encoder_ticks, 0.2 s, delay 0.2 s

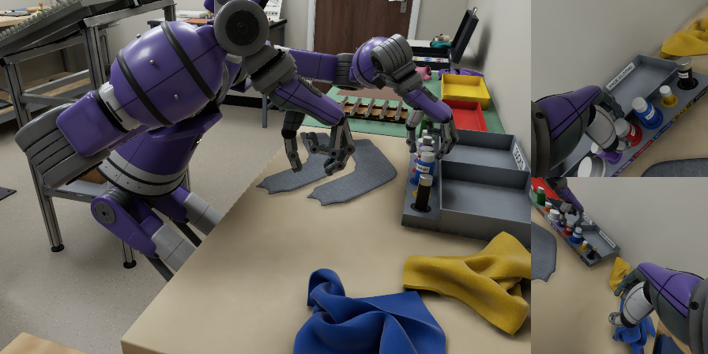R joints 141 99 -72 122 99 -84 12, 391 -379 184, 0 0 -100, 97 22 0, 32, tips 15 23 125, 23 70 125, 6 70 126, -10 41 66. L joints 113 19 -66 97 49 -90 52, 590 -19 82, 2 3 -100, -96 26 -2, 40, tips 15 -19 125, 24 -74 126, 6 -74 125, -10 -40 66. Torso joints 298. Base. Camera 473 -967 455, -23 86 -45, 97 26 0
3655,3179,1229,3442,3174,1091,2190,32,15,23,125,23,70,125,6,70,126,-10,41,66,3338,2268,1293,3157,2602,1021,2643,40,15,-19,125,24,-74,126,6,-74,125,-10,-40,66,298,0,0,2048

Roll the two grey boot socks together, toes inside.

3655,3179,1229,3442,3174,1091,2190,32,15,23,125,23,70,125,6,71,126,-10,41,65,3374,2258,1319,3142,2633,988,2628,41,15,-19,125,24,-74,125,7,-74,125,-10,-40,66,298,0,0,2048
